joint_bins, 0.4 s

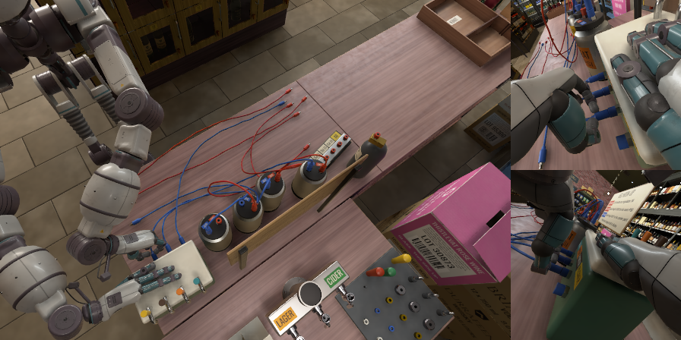R joints 104 20 -71 32 136 -67 -84, 979 -96 110, 9 46 -88, 21 86 47, 33, tips 67 130 91, 38 178 119, 7 190 125. L joints 119 0 -107 59 72 -102 155, 878 -46 85, 22 -1 -97, 4 -100 2, 0, tips 19 -43 135, 29 -72 139, 9 -55 86. Torso joints 412. Base. Camera 1188 135 1184, -30 27 -91, 58 81 4

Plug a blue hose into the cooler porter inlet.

128 128 128 127 128 128 128 38 127 129 128 129 129 126 128 128 128 140 136 133 150 136 116 136 25 130 134 127 126 120 126 128 128 132 129 128 128 128
